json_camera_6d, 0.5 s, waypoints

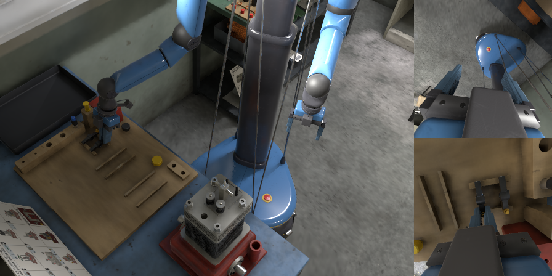R -378 0 1573, -20 75 63, -74 -54 41, 11. L 342 -23 1502, -2 63 78, -93 -29 21, 94. Base. Camera 2040, 2 -63 -78
{"right": {"position": [-0.378, 0.000, 1.573], "rotation": [-0.648, 0.382, -0.659, -0.735, -0.540, 0.410], "gripper": 0.011}, "left": {"position": [0.342, -0.023, 1.502], "rotation": [-0.356, 0.722, -0.594, -0.934, -0.290, 0.207], "gripper": 0.094}, "base": [0.000, 0.000, 0.000]}

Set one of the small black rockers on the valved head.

{"right": {"position": [-0.269, -0.009, 1.416], "rotation": [-0.648, 0.382, -0.659, -0.735, -0.540, 0.410], "gripper": 0.000}, "left": {"position": [0.342, -0.023, 1.502], "rotation": [-0.356, 0.721, -0.594, -0.934, -0.290, 0.208], "gripper": 0.094}, "base": [0.000, 0.000, 0.000]}
